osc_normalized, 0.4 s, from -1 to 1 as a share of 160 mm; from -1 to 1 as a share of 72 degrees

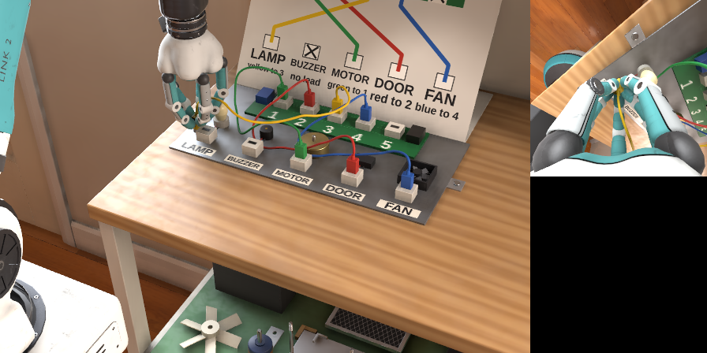R 615 90 868, 0 0 -100, 0 -100 0, 8, tips 0 -12 148, 16 -4 150, 7 10 147, -6 10 147, -15 -4 150. Base. Camera -264 -532 1583, 68 39 -62, 47 -88 -4

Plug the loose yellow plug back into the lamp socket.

[0.001, 0.007, 0.032, 0.000, 0.000, 0.000, 1.00, 0.000, 0.000, 0.000, 0.000, 0.000, 0.000, 0.000, 0.000, 0.000, 0.000, 0.000, 0.000, 0.000, 0.000, 0.000, 0.000, 0.000, 0.000]
